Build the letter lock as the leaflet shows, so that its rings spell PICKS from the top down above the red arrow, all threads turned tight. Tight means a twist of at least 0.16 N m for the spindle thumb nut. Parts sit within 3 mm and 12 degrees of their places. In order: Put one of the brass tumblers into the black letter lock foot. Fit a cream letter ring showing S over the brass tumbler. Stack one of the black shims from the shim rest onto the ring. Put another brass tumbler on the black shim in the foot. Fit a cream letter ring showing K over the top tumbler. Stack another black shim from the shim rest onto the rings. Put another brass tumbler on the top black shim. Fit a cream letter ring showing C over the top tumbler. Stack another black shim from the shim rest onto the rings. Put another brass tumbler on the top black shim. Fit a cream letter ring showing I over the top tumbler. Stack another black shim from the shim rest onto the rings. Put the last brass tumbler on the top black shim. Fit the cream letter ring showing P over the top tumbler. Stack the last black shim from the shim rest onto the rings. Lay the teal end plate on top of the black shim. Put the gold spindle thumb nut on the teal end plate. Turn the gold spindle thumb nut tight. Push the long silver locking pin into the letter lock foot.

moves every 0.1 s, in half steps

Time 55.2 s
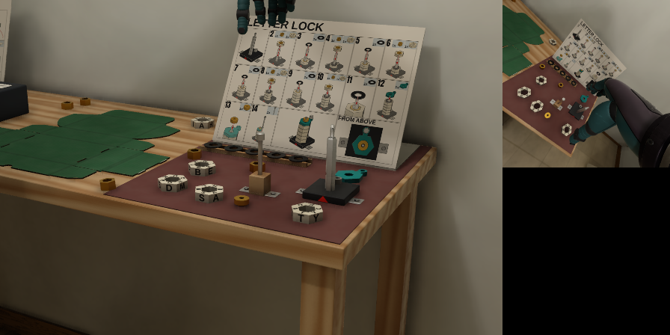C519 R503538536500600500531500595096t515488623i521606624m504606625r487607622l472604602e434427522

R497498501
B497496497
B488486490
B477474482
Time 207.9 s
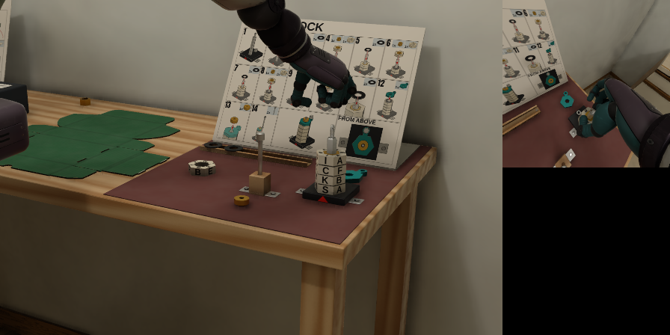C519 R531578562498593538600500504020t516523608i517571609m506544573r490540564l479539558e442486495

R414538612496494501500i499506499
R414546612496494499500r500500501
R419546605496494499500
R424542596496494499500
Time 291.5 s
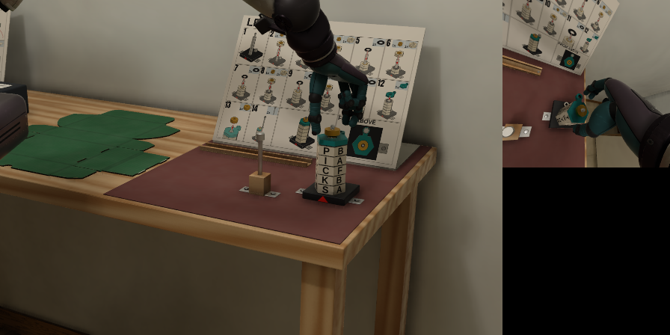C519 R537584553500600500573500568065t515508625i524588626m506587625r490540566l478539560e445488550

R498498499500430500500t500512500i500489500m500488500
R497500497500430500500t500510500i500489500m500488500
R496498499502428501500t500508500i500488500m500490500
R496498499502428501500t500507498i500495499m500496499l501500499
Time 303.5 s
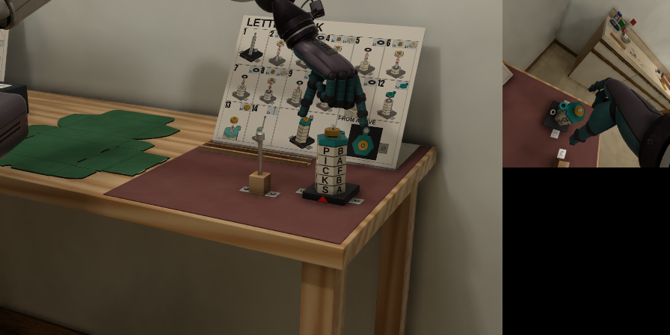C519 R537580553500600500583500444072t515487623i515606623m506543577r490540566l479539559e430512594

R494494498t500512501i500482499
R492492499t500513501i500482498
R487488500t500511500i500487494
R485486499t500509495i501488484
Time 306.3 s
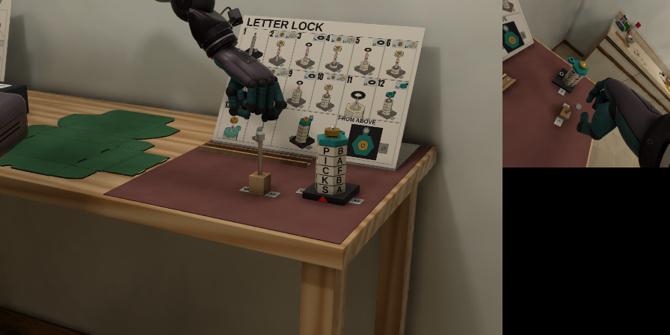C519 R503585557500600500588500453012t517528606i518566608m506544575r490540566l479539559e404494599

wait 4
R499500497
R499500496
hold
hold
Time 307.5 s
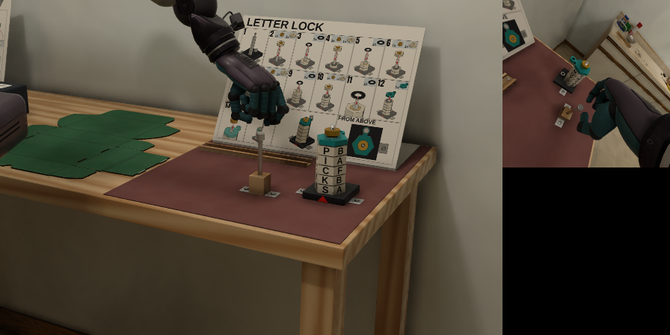C519 R505587557500600500589500454012t517528606i518566608m506544575r490540566l479539559e406495599

R513534500
R504528499
R501518498
hold
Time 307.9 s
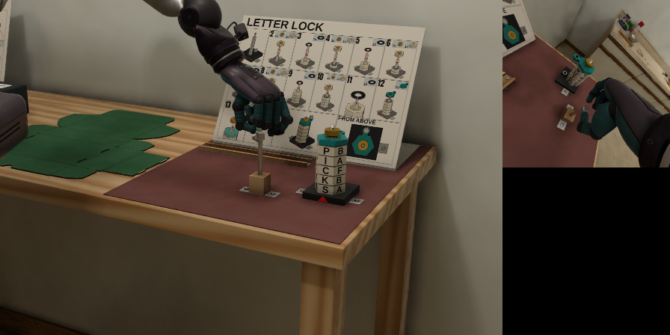C519 R506592558500600500589500454012t517528606i518566608m506544575r490540566l479539559e409498599

hold
hold
Rt500505500i500495500
hold
Ri501495500
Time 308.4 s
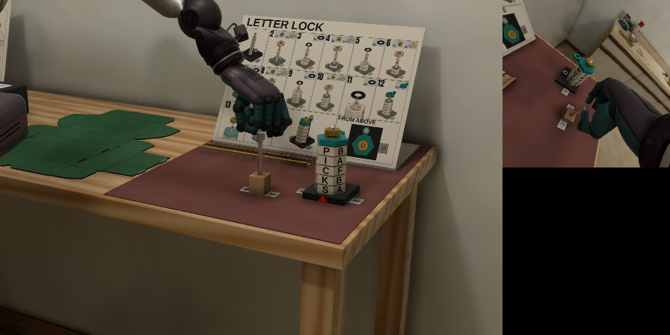C519 R506592558500600500589500454007t517531606i518562608m506543575r490540566l479539559e409498599

Rt500502500i501495500
hold
Rt500499500i500499500
R499500497t500502498i500497498m500500499r500500499l500500499
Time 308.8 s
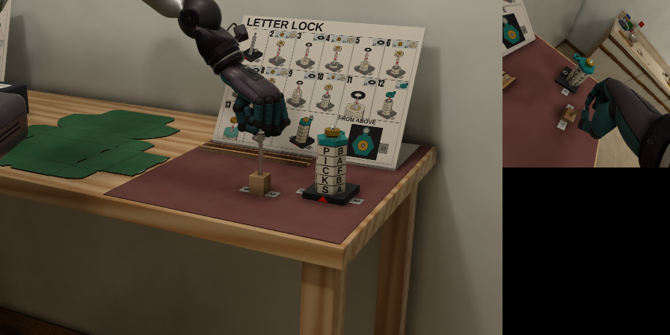C519 R506592558500600500589500454004t517532607i519559608m506544575r490540566l479539559e409498599

Rm500500498
Rt501504498i501496498m500500497r500501498l500500498
Ri501495498
Rt501504498i501494498m500500497r500501498l501501498
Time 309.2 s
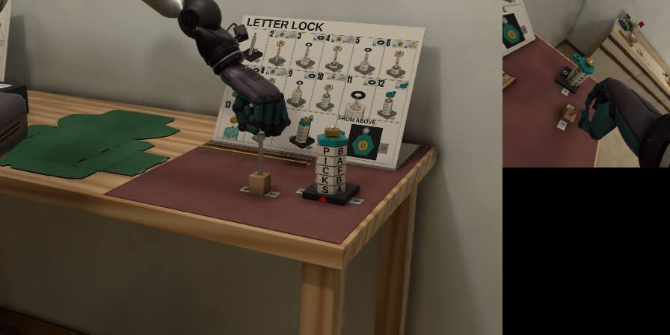C519 R506592557500600500589500454003t518533606i519559608m506544571r490541564l478539557e409498599

Rt500505498m500500497r500500497l501501498
Ri501493497m500500497l501501498
Rt500506497m500500497r500500497l500500498
Rt501507497i502492496l500500498
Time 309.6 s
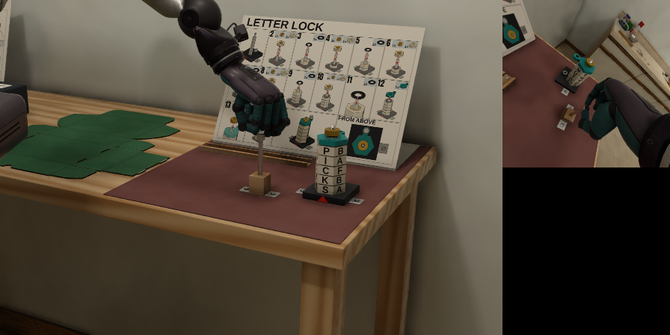C519 R506592557500600500589500454003t518533606i518558608m507544567r490541560l479540555e409498599

Rt501508496i502491495l500501498
R499496497r500501499
R499490497t501509496i501490495
R499478497t500510495i501490494m500501499
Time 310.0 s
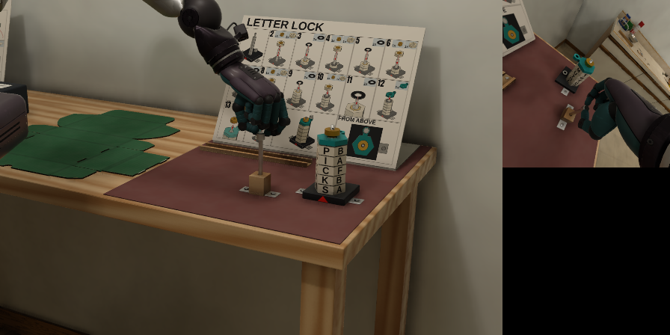C519 R506591557500600500589500454003t518533607i519558608m507544567r490542559l479541553e409498599

R499466497t500509495i501490495m500501498r499501498l500500499
R498450499t500507496i501492496m500500497
R500436500m500500497r500501498l500501498
R509420499502494501500t501508496i502491495r500501498
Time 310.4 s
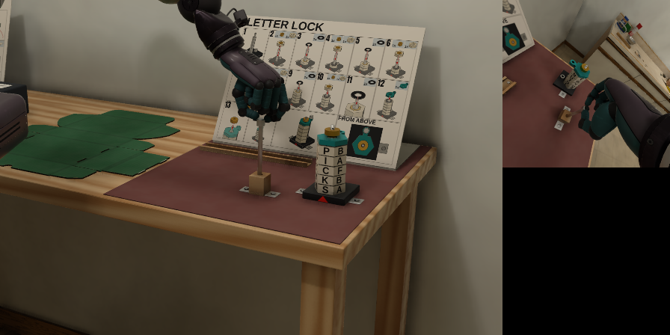C519 R506584558500600500589500454003t517533607i518558609m507544563r490543557l478542552e407496599

R519412500502486501500t501509495i502490494m500501499e490462475
R539412505500472500500t501510495i502489494e509450457
R554416508500462500500t501512494i502488493
R568424511500454500500t501513493i503487492
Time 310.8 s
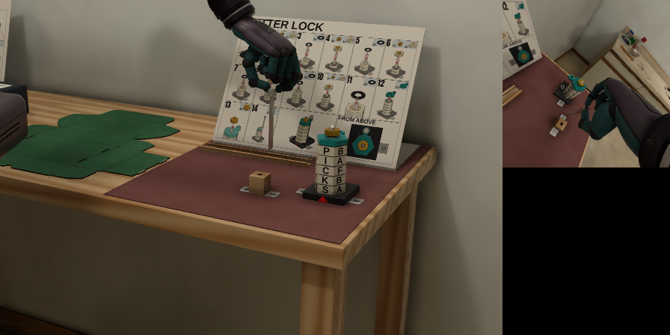C519 R512571559500600500595500468004t518533607i518558609m507545563r490543556l478542551e407489593

R574434511500450500500
R577444510501448498500
R576452512501446498500
R574462511501446498500
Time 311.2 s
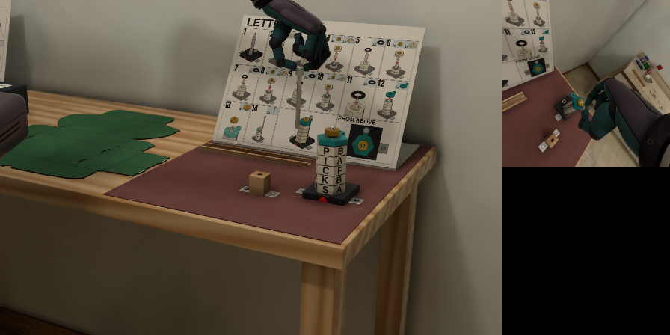C519 R524562561499600500600501495004t517533607i518558609m507545563r490543556l478542551e415481581

R572470513501448498500
R566484511501452498500e566504445
R556494509503460499500
R540508506503470499500
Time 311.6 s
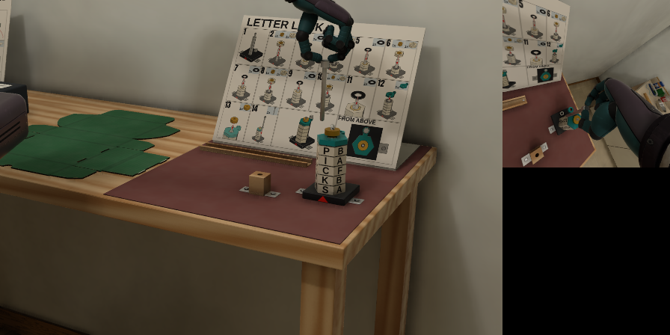C519 R535560563500600500598500521004t517533607i518558609m507545563r490543556l478542551e425481571

R526514505503482499500t501510495i502489494
R512514502501490498500t500507497i501492496
Rt500505497i501494496
hold
